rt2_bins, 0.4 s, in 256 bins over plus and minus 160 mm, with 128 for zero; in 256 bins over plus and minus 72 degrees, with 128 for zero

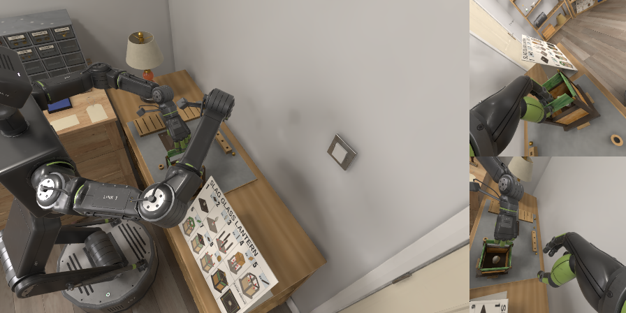R 523 -262 432, 0 1 -100, 65 76 1, 41, tips 15 19 124, 24 75 126, 6 75 125, -10 41 66, -22 39 59. L 461 -114 215, 4 -10 -99, 15 98 -10, 0, tips 15 -40 123, 24 -52 125, 5 -53 125, -10 -41 58, -21 -38 54. Base. Camera 101 -791 1130, 44 43 -78, 77 -64 8

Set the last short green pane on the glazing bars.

0 128 128 128 128 128 128 145 128 128 128 128 128 128 128 128 128 128 128 128 128 128 128 129 130 126 128 128 128 255 128 128 128 128 128 128 128 128 128 128 128 128 128 128 128 128 128 128
